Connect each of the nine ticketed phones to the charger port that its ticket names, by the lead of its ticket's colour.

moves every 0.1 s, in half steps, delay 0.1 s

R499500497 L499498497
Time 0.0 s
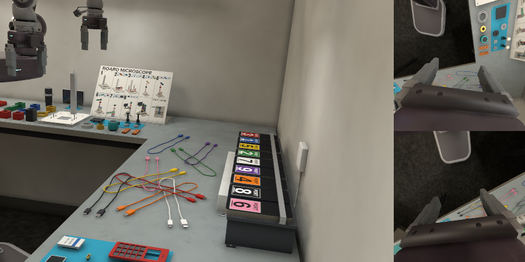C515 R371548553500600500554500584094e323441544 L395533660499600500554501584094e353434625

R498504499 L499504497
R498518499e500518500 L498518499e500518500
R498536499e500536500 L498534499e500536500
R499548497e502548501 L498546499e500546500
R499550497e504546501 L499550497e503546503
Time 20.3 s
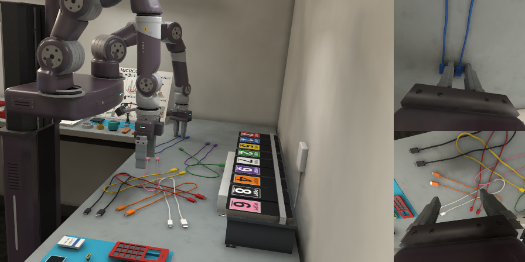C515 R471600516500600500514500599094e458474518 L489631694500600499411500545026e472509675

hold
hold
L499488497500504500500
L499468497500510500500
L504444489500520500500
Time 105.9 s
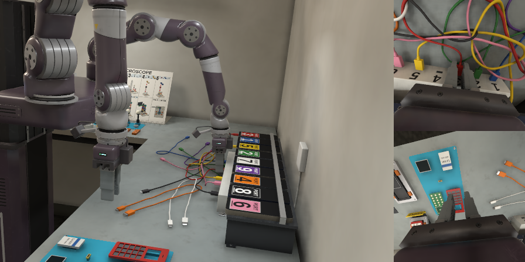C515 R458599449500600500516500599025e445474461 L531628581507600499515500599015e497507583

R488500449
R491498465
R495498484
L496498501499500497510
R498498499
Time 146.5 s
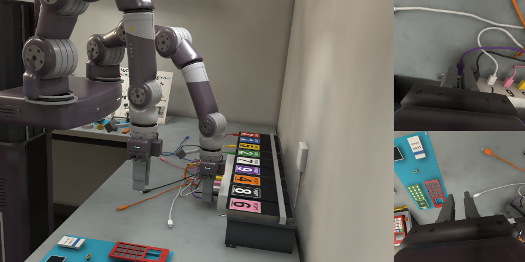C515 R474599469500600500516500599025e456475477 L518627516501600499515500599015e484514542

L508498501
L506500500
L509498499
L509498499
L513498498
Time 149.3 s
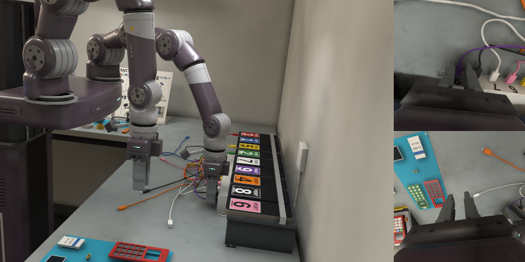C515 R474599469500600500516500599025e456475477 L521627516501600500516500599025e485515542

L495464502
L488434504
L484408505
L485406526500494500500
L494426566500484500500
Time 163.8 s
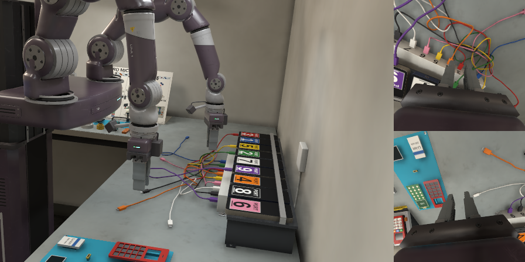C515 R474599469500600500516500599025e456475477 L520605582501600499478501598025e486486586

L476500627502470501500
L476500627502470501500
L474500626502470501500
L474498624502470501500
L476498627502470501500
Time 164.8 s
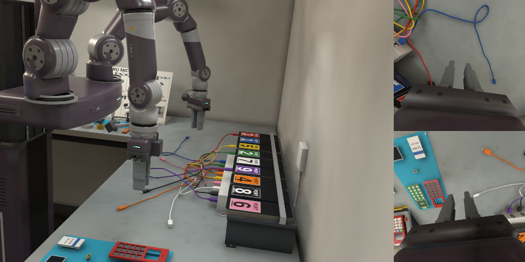C515 R474599470500600500516500599025e456475477 L507605645500600499432501573025e476488627

L474498626502470501500
L474498626502470501500
L476498625503470499500
L476502625503470499500
L477510617502468501500
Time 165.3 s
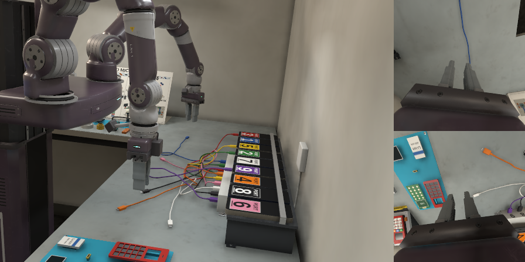C515 R474599470500600500516500599025e456475477 L501605677501600499415501552025e469497644

L483536581502468501500
L490560543502470501500
L495558515504478499500
L497542503503486499500
L498520499
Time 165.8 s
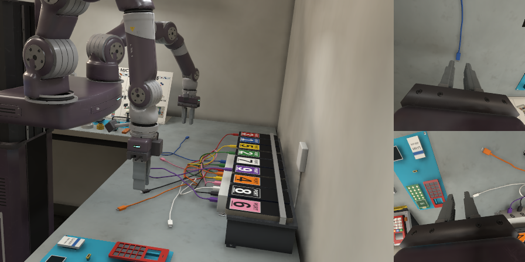C515 R474599470500600500516500599025e456475477 L498616692500600500405500531025e468511651

hold
L498498499502498501500
L498498499
hold
hold
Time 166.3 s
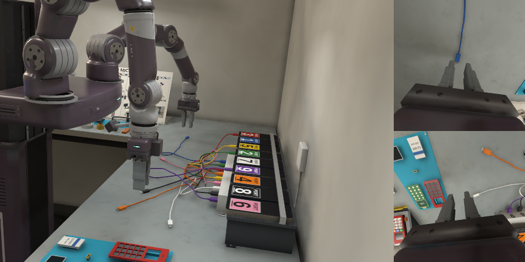C515 R474599470500600500516500599025e456475477 L497618692500600500404500528025e468512651

hold
hold
L499498497
L498496495
hold
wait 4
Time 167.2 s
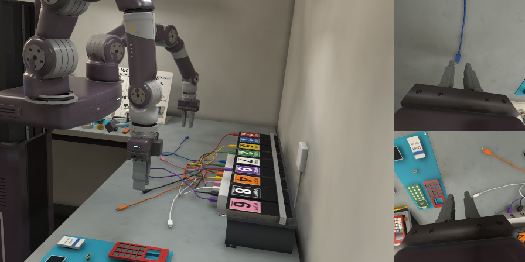C515 R474599470500600500516500599025e456475477 L497618692500600500404500528025e468512650

hold
L500520494500502500500
L501544490500504500500
L501560490
Re498500499 L502556494501502498500e508544507
L499540497e504532506
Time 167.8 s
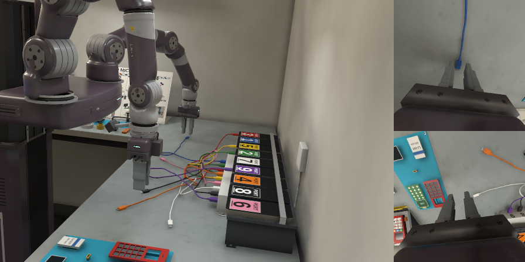C515 R474599470500600500516500599025e456475477 L498629690500600500405500530025e470521651

L498522499e503518503
L498506499
hold
hold
hold
L499500497500500500475
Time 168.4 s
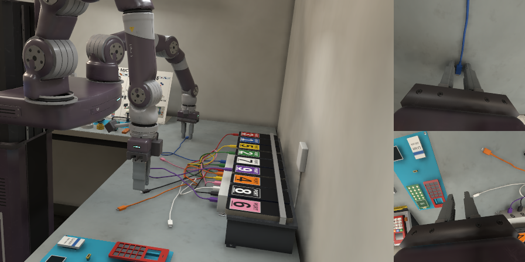C515 R474599470500600500516500599025e456475477 L498631690500600500405500530025e470523652

hold
L499500497
hold
L499488497500502500500
L499466497500506500500
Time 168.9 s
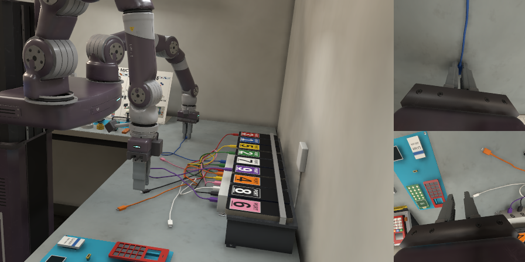C515 R474599470500600500516500599025e456475477 L498631690500600500405500530012e470523652

L500434500501510498500
L496402499500514500500
L503392486500522500500
L516400465500532500500
L532430437499544502500
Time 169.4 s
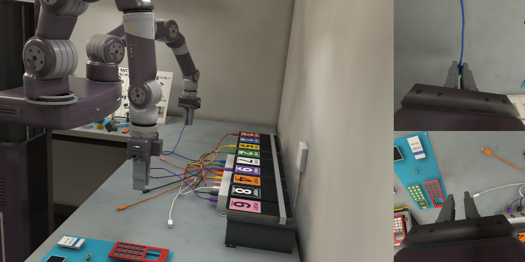C515 R474599470500600499516500599025e456475477 L500610687501600501411500547012e469503648

L546464410499552502500
L556490392497558501500
L558498387498560499500
L558498387498560499500
L558496387501560498500
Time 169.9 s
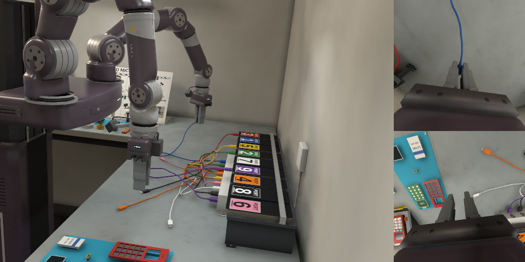C515 R474599470500600499516501599025e456475477 L512605665500600501441500580012e477496636

L558498385500562500500
L558498385498562499500
L558498387498560499500
L557498388499560497500
L555504400499552497500
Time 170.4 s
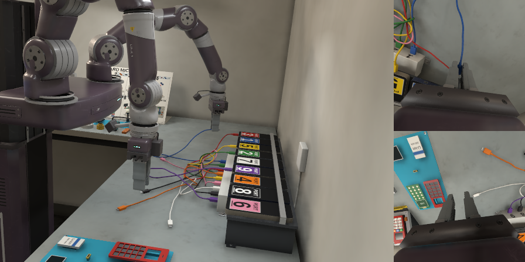C515 R474599470500600499516501599025e456475477 L530605634501600500496500600012e488494616

L554516423499540497500
L549522449498524499500
L540520476
L524514491499504497500
L511504498
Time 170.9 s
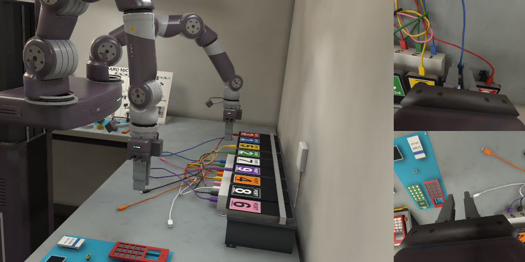C515 R474599470500600500516500599025e456475477 L541610622501600499516501599012e494502609

L501500498501500498500
hold
hold
hold
hold
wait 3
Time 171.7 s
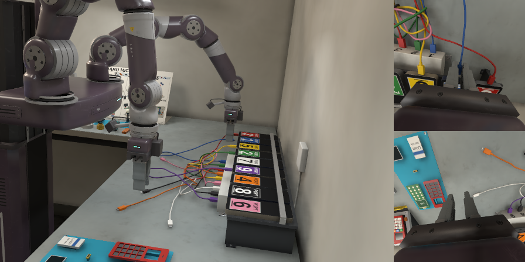C515 R474599470500600500516500599025e456475477 L541610622502600500516500599012e494502609

L503496499
L507494498
L509496499
L507498498
L505498498
L507498498
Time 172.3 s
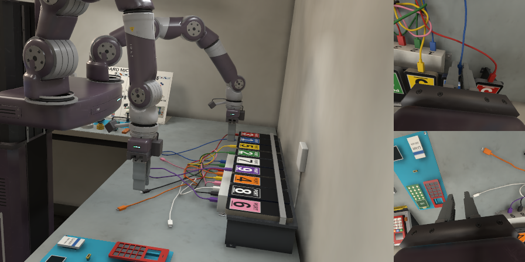C515 R474599470500600500516500599025e456475477 L543610622502600500516500599012e495503609

L509496499
L511496498
L516496497
L518496498
hold
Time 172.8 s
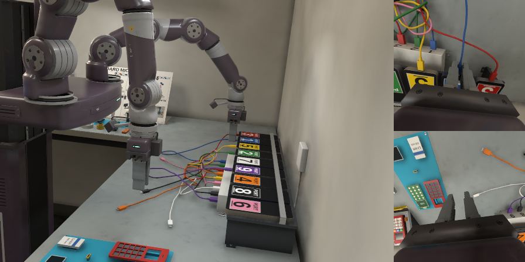C515 R474599470500600500516500599025e456475477 L544610622500600500516500599012e496505608

hold
hold
hold
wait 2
L518496498
L522496497
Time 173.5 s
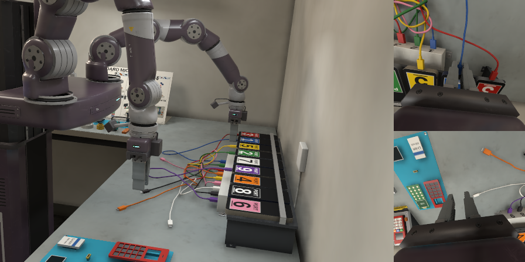C515 R474599470500600500516500599025e456475477 L545610622500600500516500599012e496505608

hold
L518498498
L509498499
L500498500
L496496501
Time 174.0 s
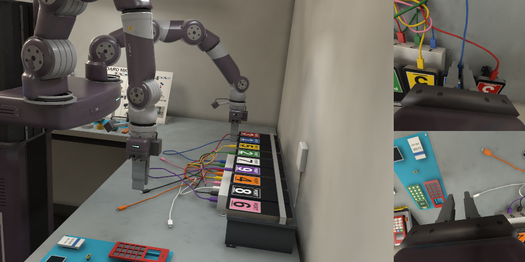C515 R473599470500600500516500599025e456475477 L545610621500600500516500599012e496506608

L494496500
L494496500
hold
hold
hold
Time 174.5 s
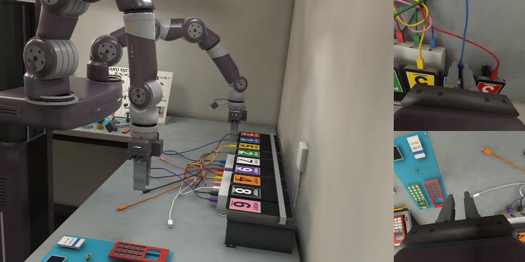C515 R474599470500600500516500599025e456475477 L545610621502600500516500599012e496504608

R492504506500516500500e511502499 L494496500500500500510e498500499
R486508516500536500500 L491494501
R480516527500558500500 L482482502
R477522537500576500500 L470472502
R476524540501584498500e521516518 L449468502499500502500e487476500
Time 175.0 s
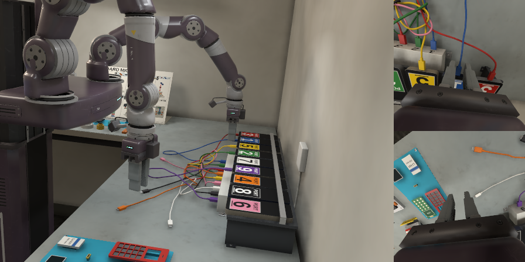C515 R471603475500600500552500586025e458477479 L542607622502600500516500599022e494500609

R474522538500584500500e523518520 L428472501
R473522537500586500500 L409476501e466436505
R471524541500590500500 L398478501502500501500
R471524543498594499500 L401484500501500503500
R472524543500596500500 L415486501
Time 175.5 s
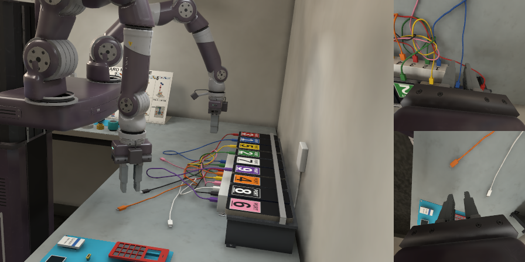C515 R464610486500600499597501522025e457483487 L520601622502600500516500599022e484485609

R475526542500594500500 L437490500
R475524542501592498500 L456492500501500504500
R476522538501584498500 L475496500
R478518533501572498500
R483514524502554501500
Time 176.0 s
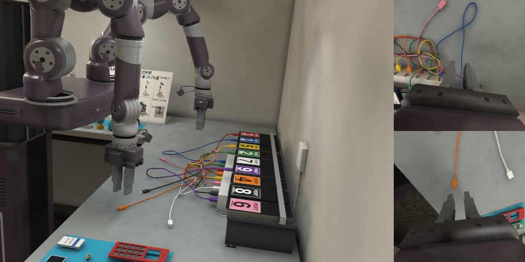C515 R457616496500600499585500447025e450490496 L511600622500600500516500599022e480481610

R489508515502536501500
R493504508500520500500
hold
hold
hold
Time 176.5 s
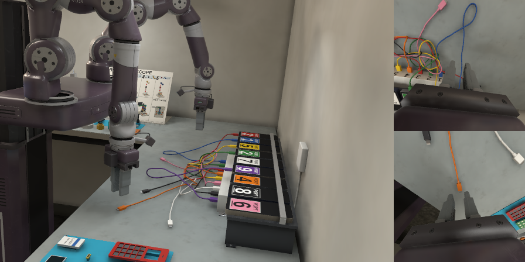C515 R456617498499600499574500433025e448491498 L511600622499600500516500599022e480481610

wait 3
R506520508
R510542514
R509546511
R505538504501498498500
R502534501
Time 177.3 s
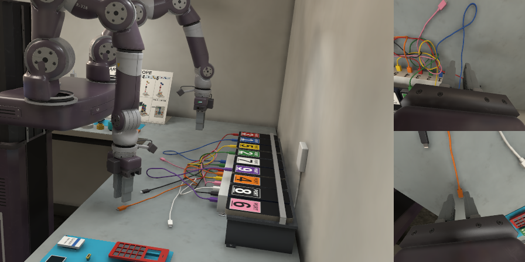C515 R458625501499600499574500433025e450500500 L511600622499600500516500599022e480481610

R500528500
R500522500
R500514500
hold
hold
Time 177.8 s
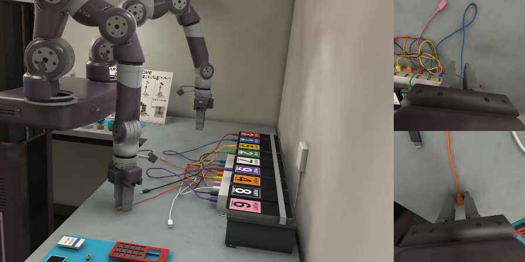C515 R458631501499600499575500434025e451504500 L511600622499600500516500599022e480481610

R499500502
R499498502
R499500502e508500501
Re511502499
R498502499e509502499
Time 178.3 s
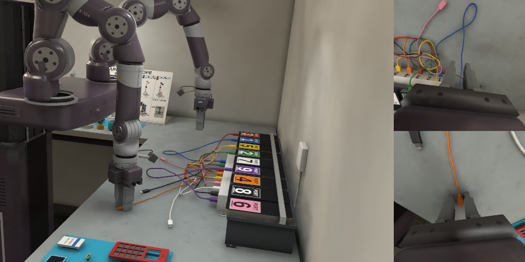C515 R459631501500600499575500434025e452504501 L511600622499600500516500599022e480481610

Re505502498
hold
hold
hold
R498502499500500500475
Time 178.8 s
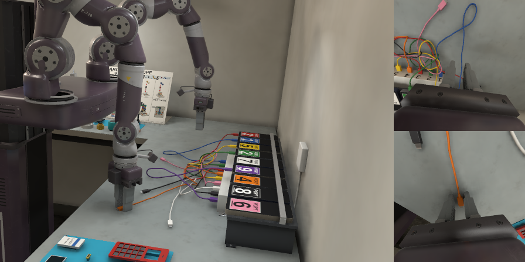C515 R459631501500600499575500434025e452504501 L510600622499600500516500599022e480481610

hold
hold
hold
R498492499500498500500e503492499 Le498500499
R498472499502492501500e503474499 Le496500499
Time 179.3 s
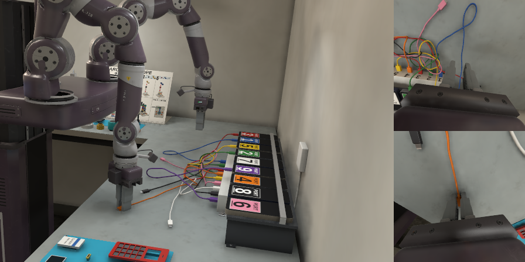C515 R459631501500600499575500434012e452504501 L511600622499600500516500599022e480481610

R504446499500480500500
R516424503500464500500
R539428509500444500500
R571452516499426502500
R593474519499414502500
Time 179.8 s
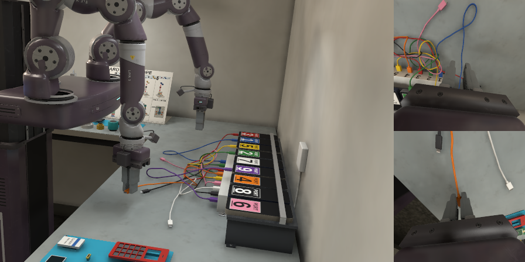C515 R464616503500600500592500461012e450492501 L510600622499600500516500599022e480481610

R603484520502408501500
R605486521503406499500
R602484522501406498500
R602482522501408498500
R602482522501408498500
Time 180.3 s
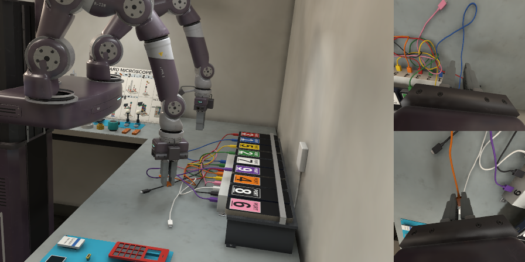C515 R494612509500600499587501549012e461493504 L511600622499600500516500599022e480481610

R603484520501406498500
R601486520501408498500
R595486518501414498500
R583488516501428498500
R566494510501448496500
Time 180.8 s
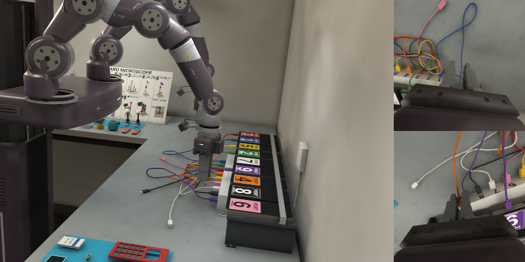C515 R519608515500600499528501596012e472500507 L511600622499600500516500599022e480481610

R546502503501472496500
R527504496
R510502497
hold
hold
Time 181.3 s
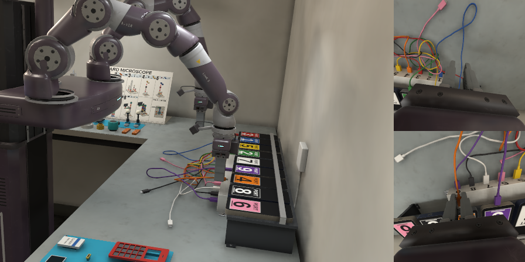C515 R526609515502600500516500599012e475504507 L511600622499600500516500599022e480481610

hold
hold
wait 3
R501498496
R503498497
R506498496
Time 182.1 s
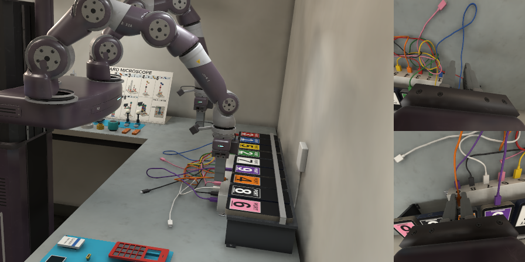C515 R527609515501600500517500599012e475505507 L511600622499600500516500599022e480481610

R505500498
R507498498
R507498498
R510498497
R512498496
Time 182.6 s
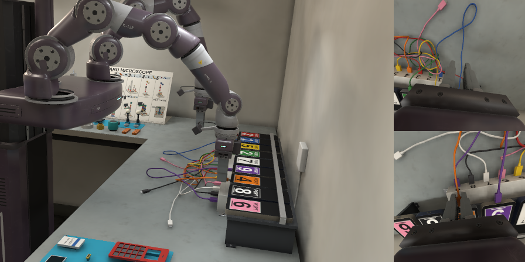C515 R529609515501600500517500599012e476506506 L510600622499600500516500599022e480481610

R514498496
R518500496
hold
hold
hold
hold
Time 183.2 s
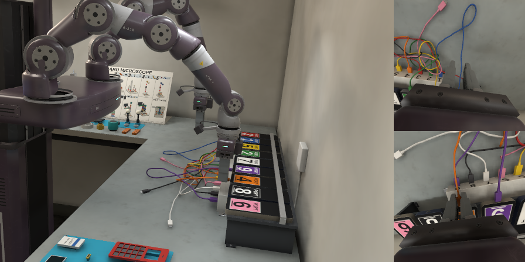C515 R529609515500600500517500599012e477507506 L510600622500600500516500599022e480481610

hold
hold
R516498495
R521498494
R521498494
hold
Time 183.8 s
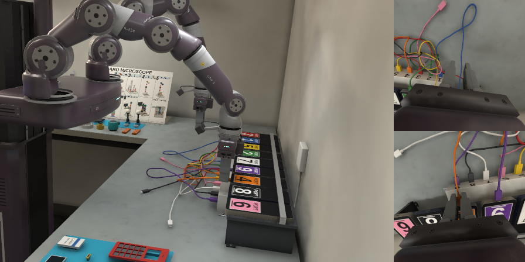C515 R530609514499600500516500599012e478508506 L510600622500600500516500599022e480481610

R510498497
R501498498
R496498499
R494498500
hold
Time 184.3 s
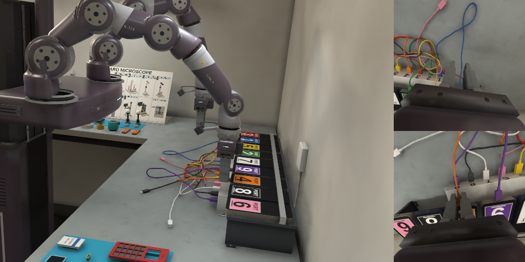C515 R530609515502600500517500599012e477506506 L511600622499600500516500599022e480481610

hold
hold
hold
R494498500500500500510
hold
hold
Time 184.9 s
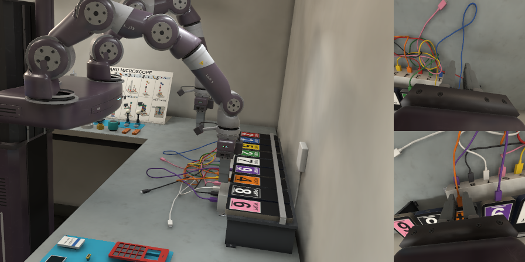C515 R529609515502600500516500599022e476506507 L511600622499600500516500599022e480481610

hold
R491492497
R479476495500502500500
R464470475499512502500
R454476444499526502500
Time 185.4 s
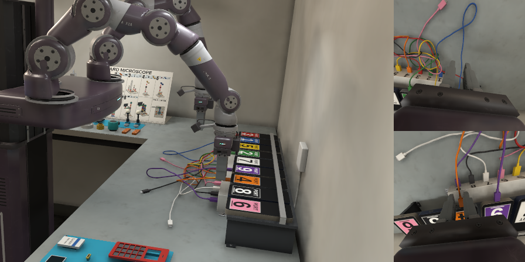C515 R526605513502600500520500598022e474501505 L511600622499600500516500599022e480481610

R444488415499540502503
R443494400500546500500
R443498396499548502500
R443500396499550502500
R443500396499550502500
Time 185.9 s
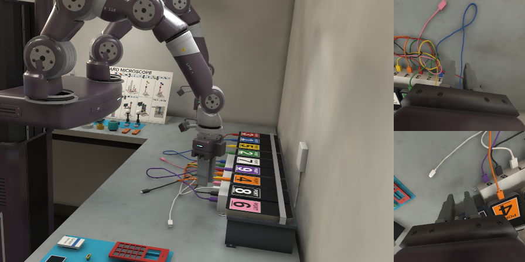C515 R512604489501600500556500583025e467493492 L511600622499600500516500599022e480481610

R443500396499550502500
R443500396499550502500
R443500394499550502500
R441500393500550500500
R443500394500550500500
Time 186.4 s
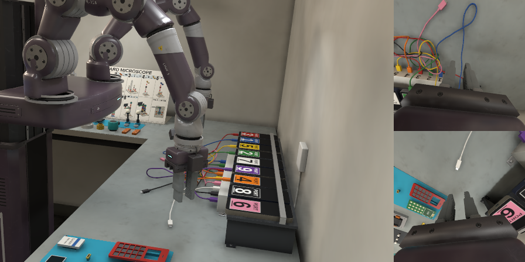C515 R498604462500600501586500551025e461490476 L511600622499600500516500599022e480481610

R444504396497550501500
R446510399497550501500
R458526420497546501500
R474550453497538501500
R489558482497528501500
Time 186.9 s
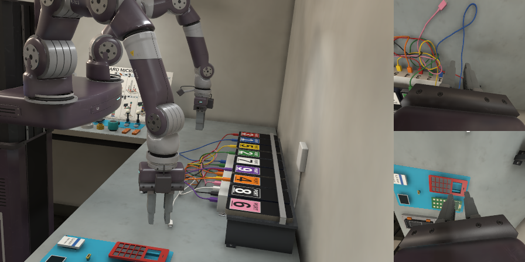C515 R487610440500600501599500512025e456494462 L510600622499600500516500599022e480481610

R498548495498518499500
R500528500498510499500
hold
hold
R498498499
